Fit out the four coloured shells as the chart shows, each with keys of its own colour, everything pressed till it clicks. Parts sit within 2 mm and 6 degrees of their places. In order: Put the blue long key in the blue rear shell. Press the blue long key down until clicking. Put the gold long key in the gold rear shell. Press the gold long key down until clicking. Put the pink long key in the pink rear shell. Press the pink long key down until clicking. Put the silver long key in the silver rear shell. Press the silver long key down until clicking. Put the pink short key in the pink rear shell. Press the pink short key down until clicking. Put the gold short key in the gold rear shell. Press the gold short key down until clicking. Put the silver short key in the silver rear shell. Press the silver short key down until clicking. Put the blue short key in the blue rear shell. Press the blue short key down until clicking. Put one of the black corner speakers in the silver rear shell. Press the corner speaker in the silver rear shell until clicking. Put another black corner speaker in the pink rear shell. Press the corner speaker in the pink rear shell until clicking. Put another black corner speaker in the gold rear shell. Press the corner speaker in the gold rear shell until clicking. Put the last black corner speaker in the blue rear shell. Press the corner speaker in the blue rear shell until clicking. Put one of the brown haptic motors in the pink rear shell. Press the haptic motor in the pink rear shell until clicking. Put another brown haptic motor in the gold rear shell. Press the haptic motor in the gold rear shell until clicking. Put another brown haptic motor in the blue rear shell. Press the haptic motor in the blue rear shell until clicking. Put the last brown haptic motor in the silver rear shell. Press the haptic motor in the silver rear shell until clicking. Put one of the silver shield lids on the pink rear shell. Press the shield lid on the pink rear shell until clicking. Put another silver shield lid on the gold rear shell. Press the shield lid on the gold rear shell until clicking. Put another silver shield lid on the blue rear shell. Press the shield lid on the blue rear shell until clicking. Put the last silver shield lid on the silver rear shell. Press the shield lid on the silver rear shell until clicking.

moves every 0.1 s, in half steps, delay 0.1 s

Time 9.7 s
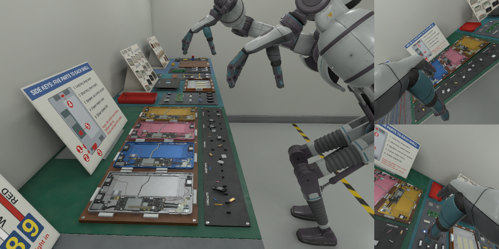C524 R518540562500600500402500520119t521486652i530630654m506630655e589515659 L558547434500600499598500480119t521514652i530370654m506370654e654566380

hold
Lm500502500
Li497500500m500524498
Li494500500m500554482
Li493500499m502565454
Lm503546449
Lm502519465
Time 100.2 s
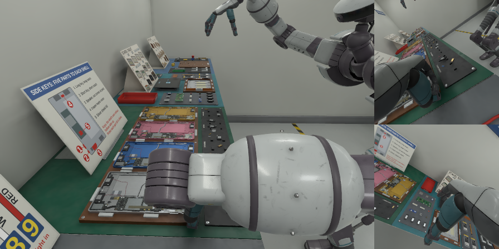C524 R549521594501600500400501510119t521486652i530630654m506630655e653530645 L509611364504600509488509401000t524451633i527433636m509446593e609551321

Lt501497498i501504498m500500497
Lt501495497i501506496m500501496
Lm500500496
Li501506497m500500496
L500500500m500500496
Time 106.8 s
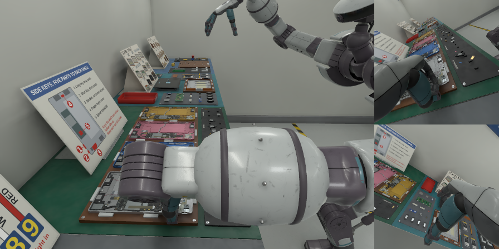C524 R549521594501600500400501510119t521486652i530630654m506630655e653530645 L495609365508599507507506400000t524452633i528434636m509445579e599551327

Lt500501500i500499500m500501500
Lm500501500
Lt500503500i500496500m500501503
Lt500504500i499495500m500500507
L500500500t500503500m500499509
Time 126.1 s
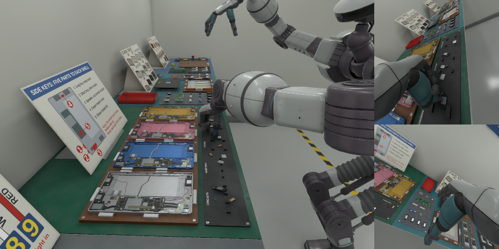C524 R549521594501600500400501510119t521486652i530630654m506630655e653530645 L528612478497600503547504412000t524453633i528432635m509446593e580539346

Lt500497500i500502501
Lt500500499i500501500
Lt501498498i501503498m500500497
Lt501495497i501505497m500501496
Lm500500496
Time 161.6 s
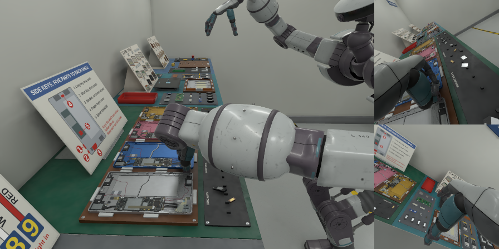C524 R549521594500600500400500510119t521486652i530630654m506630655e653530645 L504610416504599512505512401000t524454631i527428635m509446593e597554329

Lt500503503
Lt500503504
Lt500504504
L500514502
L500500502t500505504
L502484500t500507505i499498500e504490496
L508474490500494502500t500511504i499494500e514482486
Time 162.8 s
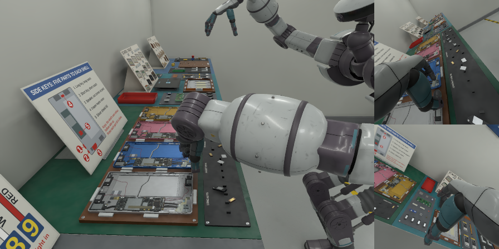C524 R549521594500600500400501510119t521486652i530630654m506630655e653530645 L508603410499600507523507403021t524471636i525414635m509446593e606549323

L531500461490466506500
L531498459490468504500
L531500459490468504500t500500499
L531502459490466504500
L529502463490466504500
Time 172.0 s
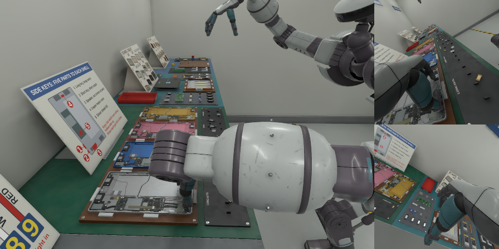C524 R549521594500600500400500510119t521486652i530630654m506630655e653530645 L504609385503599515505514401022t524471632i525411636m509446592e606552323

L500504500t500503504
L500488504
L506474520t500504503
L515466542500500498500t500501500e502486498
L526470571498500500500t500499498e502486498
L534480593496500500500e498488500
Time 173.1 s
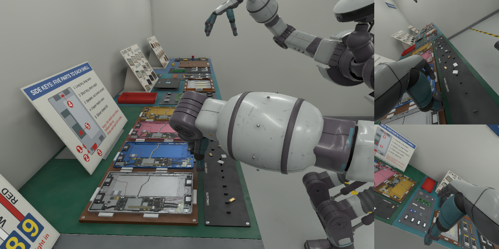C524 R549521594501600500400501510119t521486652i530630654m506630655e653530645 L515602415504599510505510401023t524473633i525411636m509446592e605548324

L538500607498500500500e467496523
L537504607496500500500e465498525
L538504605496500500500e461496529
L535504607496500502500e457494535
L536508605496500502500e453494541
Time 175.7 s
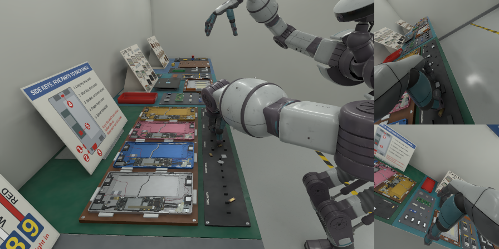C524 R549521594501600500400501510119t521486652i530630654m506630655e653530645 L535612468503600502506502400017t524469633i526416636m509446592e584548341

Lt500501499i500502499
Lt500499498i500503498m500500497
Lm500501496
Lt500496499i500504499m500500496
Lm500500496
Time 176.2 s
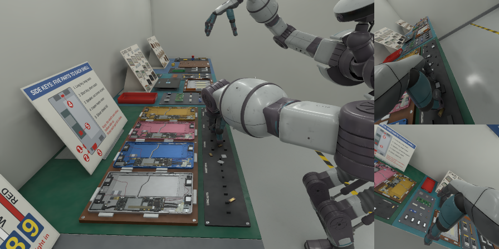C524 R549521594501600500400501510119t521486652i530630654m506630655e653530645 L535612468503600502506502400017t524469633i526417635m509446590e584548341

Lm500500496
Li501504499m500500496
hold
L500500500m500500497
L500492500
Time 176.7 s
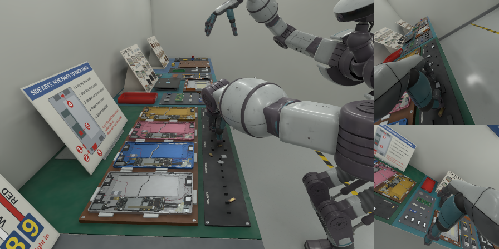C524 R549521594501600500400501510119t521486652i530630654m506630655e653530645 L535612468503600502506502400016t524468634i526417636m509446584e584548341

L498482500m500499498
L482468504
L462460509e479480522
L430468516500502500500e463486541
L405486522e455498553
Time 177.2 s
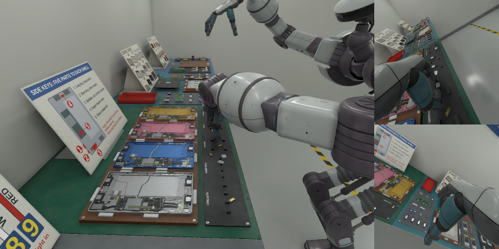C524 R549521594500600500400500510119t521486652i530630654m506630655e653530645 L531606469503600502506502400017t524468633i526417636m509445581e582546342

L399502522500502500500e455508557
L410512518e459510555
L438520513
L466524507
L488518502
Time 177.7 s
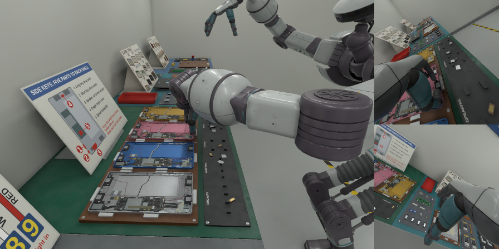C524 R549521594501600500400501510119t521486652i530630654m506630655e653530645 L509606474504600502505502400017t524468633i526417636m509445581e572547356

L496506500500500502500
L500500500
hold
hold
L500504500500502500500
L500506500
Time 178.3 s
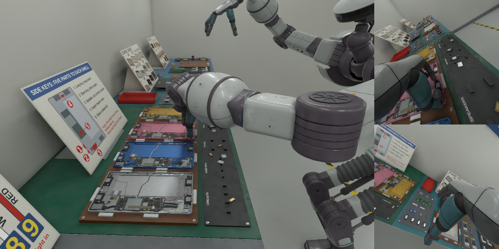C524 R549521594501600500400501510119t521486652i530630654m506630655e653530645 L507608474503600502504502400017t524468633i526417636m509445581e571548357

L502506500500502500500
Lt500498499
L500502500t500499500i500501500
Lt500501500i500499500
hold
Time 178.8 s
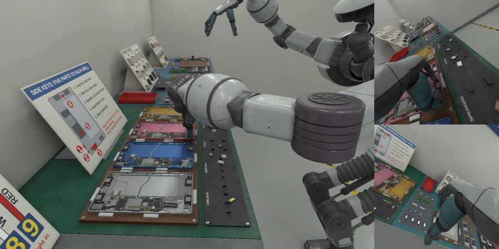C524 R549521594501600500400501510119t521486652i530630654m506630655e653530645 L507609474503600502503502400017t524468633i526417636m509445581e571549357

Lt500502500i500499500
Lt500502500i500498500
Lt500504501i500496500
Lt500505501
Lt500505501
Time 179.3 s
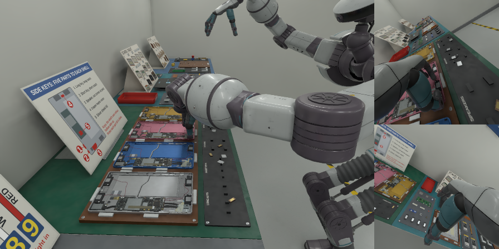C524 R549521594501600500400501510119t521486652i530630654m506630655e653530645 L507609474503600502503502400021t524471633i526413636m509445581e571549357

Lt500504500
L500500500502500500500
L500494496516500500500
L500488500528500499500
L503492524522500499500t500498500i499499499m500501504e508526492
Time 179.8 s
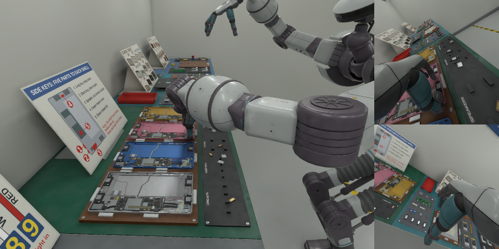C524 R549521594501600500400501510119t521486652i530630654m506630655e653530645 L508609474504600509503509400026t524475633i526412636m509445581e572551356

L507496552510500498500t500497500m500500507e488506520
L507500548t500497500m500500508
L502504520m500500507
L498506502
L500510498i500501500
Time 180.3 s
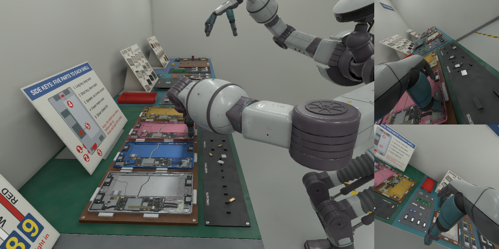C524 R549521594501600500400501510119t521486652i530630654m506630655e653530645 L509608483505599516503516401023t524472633i525411635m509446591e571554357

L500514498m500500501
L500518500
L500520500
L500522500t500502502
L500522500t500503502
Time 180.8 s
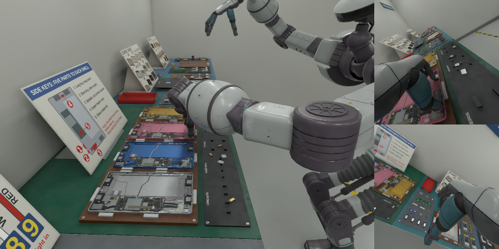C524 R549521594500600500400500510119t521486652i530630654m506630655e653530645 L509609482504599515503515401021t524470632i525412635m509446592e571555357

Lt500503503
Lt500504503
Lt500504504
L500518500
L500506500t500504504
L500490500t500505504
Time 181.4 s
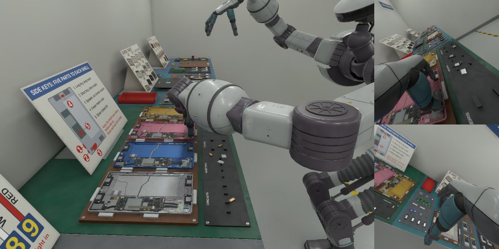C524 R549521594500600500400500510119t521486652i530630654m506630655e653530645 L509609482504599515503515401021t524471632i525412635m509446592e571554358

L506478502502494500500e506484488
L514472504502484500500e508472484
L520478506500474500500t500498498
L522490509498466500500
L522496509496464500500t500497498
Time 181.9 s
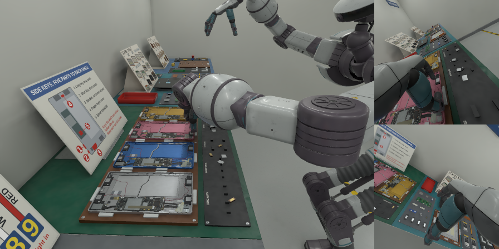C524 R549521594500600500400501510119t521486652i530630654m506630655e653530645 L511604483503599515513515402025t524475635i525412635m509446592e573549355

L524498511496464500500
L526500511496464500500e506456492
L528498511496462500500e504458496
L528498511498462500500e504468496
L528500513498464498500e500478502
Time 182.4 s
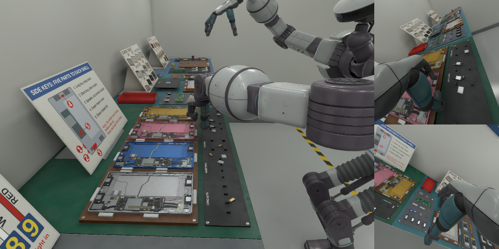C524 R549521594501600500400501510119t521486652i530630654m506630655e653530645 L517604485499599511545511411023t524472633i525412635m509446592e575539351

L526500513496464498500
L526502513496462498500
L526504513496462498500
L526504513496464498500
L526504513496464498500
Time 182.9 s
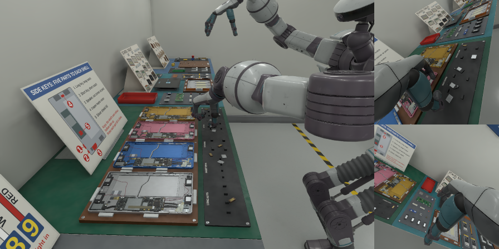C524 R549521594501600500400501510119t521486652i530630654m506630655e653530645 L524604488497600509572508432023t524472633i525412635m509446592e574537353

L524502513496462498500e479498528
L522504511496462498500e477496535
L522506511496462496500e475498539
L520508508498462496500e477500539
L520512508498464496500
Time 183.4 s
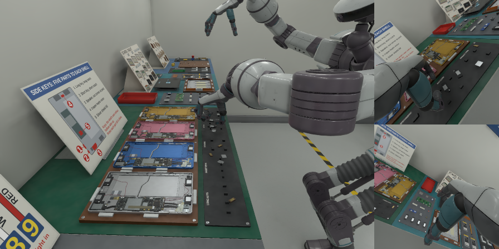C524 R549521594500600500400501510119t521486652i530630654m506630655e653530645 L530605491497600506591505460023t524472633i525412635m509446592e569537361

L514518508496474498500
L510526506496484498500
L504518502498492498500
L502508500
hold
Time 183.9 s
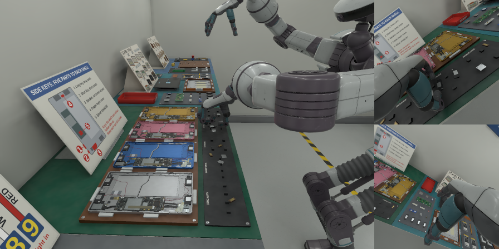C524 R549521594501600500400501510119t521486652i530630654m506630655e653530645 L533609492498600504598503479023t524472633i525412635m509446592e564540368

hold
L500502510
L498504520
L498508518
L500512508
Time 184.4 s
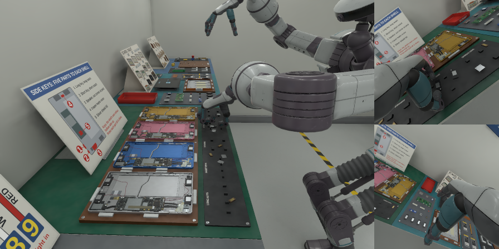C524 R549521594500600500400501510119t521486652i530630654m506630655e654530645 L533610494498600504598502480023t524472633i525412635m509446592e563540370

L502512502
L502508500
hold
hold
Lt500499500i500502500
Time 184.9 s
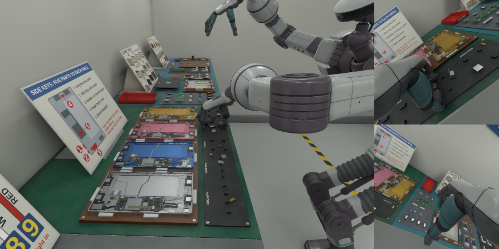C524 R549521594501600500400501510119t521486652i530630654m506630655e653530645 L533612495498600504598502480023t524472633i525412635m509446592e563542371

Lt500496500i501505500
Lt500496500
Lt500496500i501505500
Lt500499500i500502500
Lt500500499i500502499
Lt500499498i500503498m500500496
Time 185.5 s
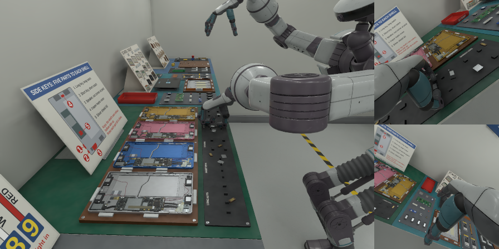C524 R549521594501600500400501510119t521486652i530630654m506630655e654530645 L533612495498600504598502480017t524469634i526416636m509446592e563542371

hold
Lt500496499i500504499m500500496
Lm500500496
Lt500497499i501505499m500500496
L500498500m500500496
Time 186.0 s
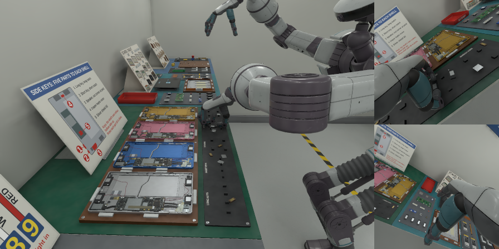C524 R549521594501600500400501510119t521486652i530630654m506630655e654530645 L533612495498600504598502480017t524469633i525416635m509445586e563542371

L500492500e500486500
L498482500m500500497
L494472506498492500500
L490468512500484500500
L488474518500474500500
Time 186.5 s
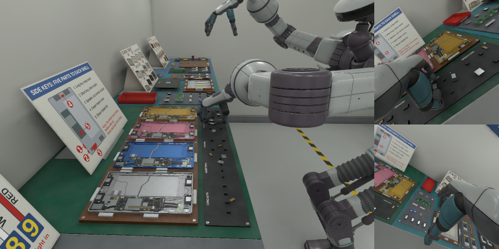C524 R549521593501600500400501510119t521486652i530630654m506630655e653530645 L532607496498600504599502483017t524469634i526417636m509445582e562539372

L488486518500466500500
L488492518500462500500e477492559
L488496518498462500500
L486496520498462500500
L483494522498462502500
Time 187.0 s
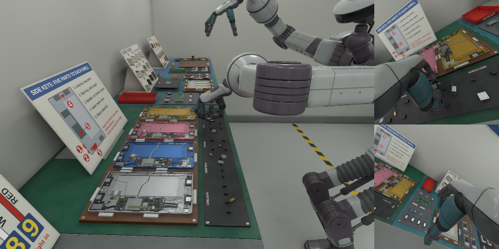C524 R549521594501600500400501510119t521486652i530630654m506630655e653531645 L529604500498600504599502514017t524469634i526417636m509446581e557538384

L483498522498462502500
L485500522498462500500e484502566
L483500522500462500500e488488566
L483498524500460502500e490462568
L483498524500460502500e492448572
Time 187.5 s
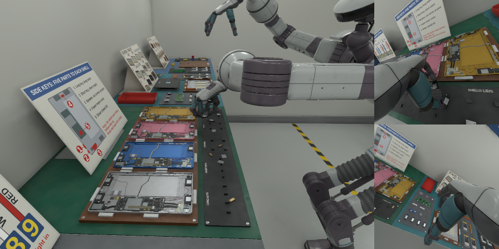C524 R549521594501600500400501510119t521486652i530630654m506630655e653530645 L524604506496600503588502547017t524469634i526417636m509446581e553538400

L483500524498462500500e496440574
L481498522498462500500e500444572
L483496522500462500500e500472564
Re500500500 L483500522500462500500e499494560
L483502522500462500500e503482560
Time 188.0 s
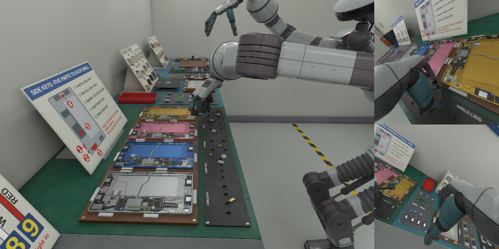C524 R549521594501600500400501510119t521486652i530630654m506630655e654530645 L520603512495600502566502575017t524469634i526417636m509446581e552526418

L483502522500462500500e504476566
L481496524500462502500e508468566
L486504520500462500500e503504558
L484500520500462500500e501522548
L486506516500462500500e499536542
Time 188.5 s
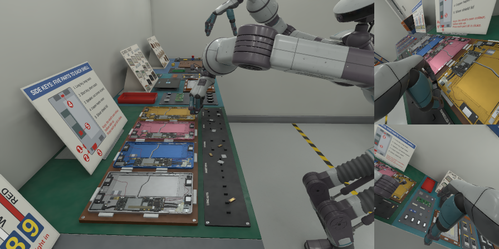C524 R549521594500600500400501510119t521486652i530630654m506630655e653530645 L515604517494600500536502593017t524469634i526417636m509446581e553522434

L486506518500464500500e501530546
L488508516500464500500e503526540
L490508516500464500500e505522540
L492514512498472502500e503526536
L492518510500480502500e503520524
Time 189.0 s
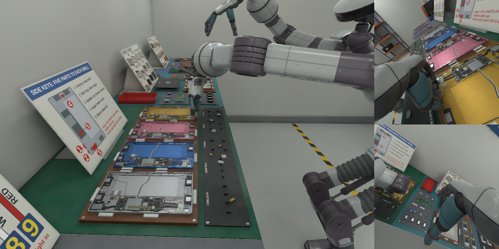C524 R549521594501600500400501510119t521486652i530630654m506630655e653530645 L512606521495600498504502600017t524469634i526417636m509446581e553530445

L496516504500490500500e502512510
Le500504504
hold
L500498500
hold
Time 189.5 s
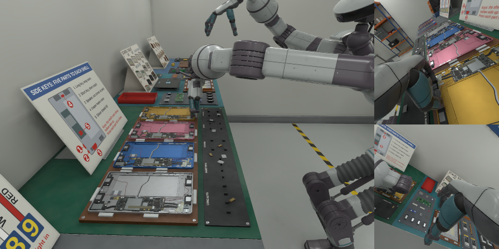C524 R549521594501600500400501510119t521486652i530630654m506630655e653530645 L511608522495600498497502600017t524469634i526417636m509446581e554533448

L500506502
L500510502500500498500
L500510502
Lt500498499i501504498m500499499
Lt500499500i500501500m500500499
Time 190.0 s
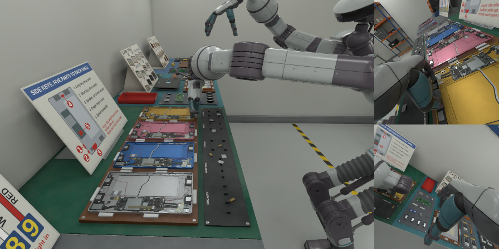C524 R549521594501600500400501510119t521486652i530630654m506630655e653530645 L511609522496600498497502600017t524469634i526417636m509445581e554534449

Lt500501500i500499500m500501500
L500502500m500501501
Lt500501500i500498500
Lt500502500
Lt500504500i499496501
Lt500502500i499495501
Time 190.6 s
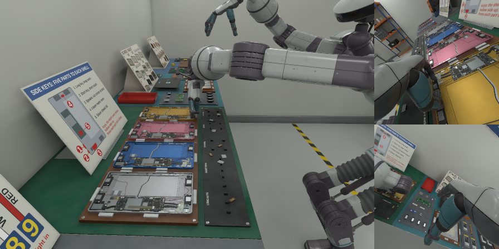C524 R549521594501600500400501510119t521486652i530630654m506630655e653530645 L511610522496600498497502600019t524470634i526416635m509446582e554534449

Li499495501
Li499496501
L500502500498500500500i499497501
L500496502492500500500e507480524
L500492498486500500500e513462538
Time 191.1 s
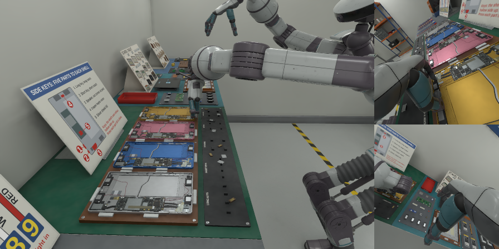C524 R549521594501600500400501510119t521486652i530630654m506630655e653530645 L511609522496600497497503600023t524472634i525411635m509446582e554534449

L497490474488500502500i500499500e506464502
L493496448i500501499m500500505e493484458
L493500452m500500508e489500456
L497504478m500500508
L500508500i500501500m500500506
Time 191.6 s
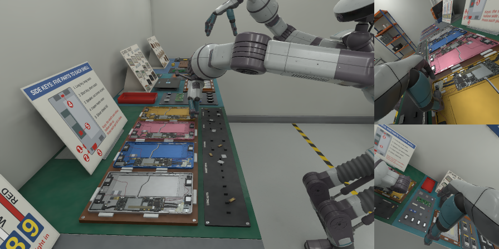C524 R549521594500600500400500510119t521486652i530630654m506630655e654530645 L510608515495599490497510599023t524472634i525410635m509446586e554528447

L500512506
L500516502
L500518500
L500520500
L500520500t499503502
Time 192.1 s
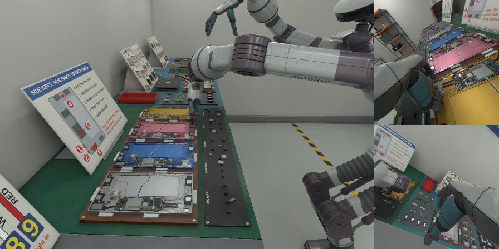C524 R549521594500600500400500510119t521486652i530630654m506630655e653530645 L510610515495599491497509600021t525470632i525411635m509446592e554530447

L500520500t499504503
hold
Lt499505504
hold
L500516500
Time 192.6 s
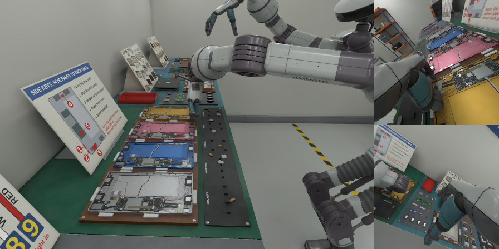C524 R549521594500600500400500510119t521486652i530630654m506630655e653530645 L510610515495599492497508600021t524470631i525411635m509446592e554530446

L500502500t499506505
L502484500
L506474498496508500500t499506504e504470498
L512470498498516500500t500501500e506450494
L516476496500526500500t501497498e508436490
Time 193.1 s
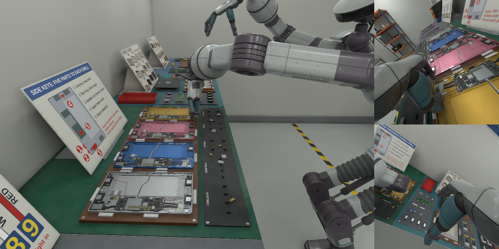C524 R549521594501600500400501510119t521486652i530630654m506630655e653530645 L511607514495599491499509600026t523476636i525411635m509446592e554527446

L516488496502534500500t501496497e510434484
L514496494502538498500m500499501e507450476
L514498492500538498500
L516498492500538500500
L516498494502538500500
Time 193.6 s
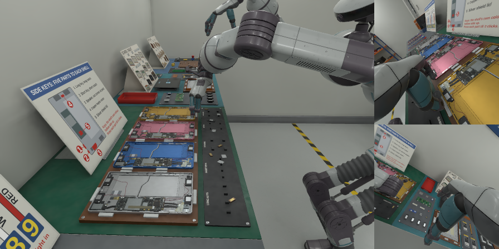C524 R549521594500600500400500510119t521486652i530630654m506630655e653530645 L515604513493599493528509595023t524472633i525411635m509446593e556514441

L516500494502536498500
L518500494502536498500e503478464
L518500492502538500500e505474464
L518498492502538500500
L516498492502536498500
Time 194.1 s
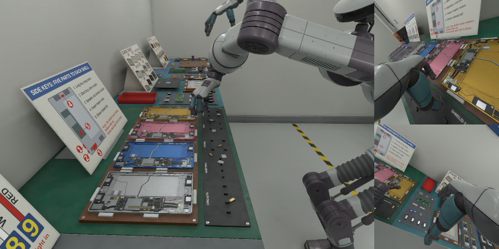C524 R549521594501600500400501510119t521486652i530630654m506630655e653530645 L519604511492600496559508580023t524472633i525411635m509445593e556508431

L516500494502536498500
L516502492502538498500e499502448
L516502492502538498500e495518442
L516502492500538498500e495520440
L516502494502538498500e501508450
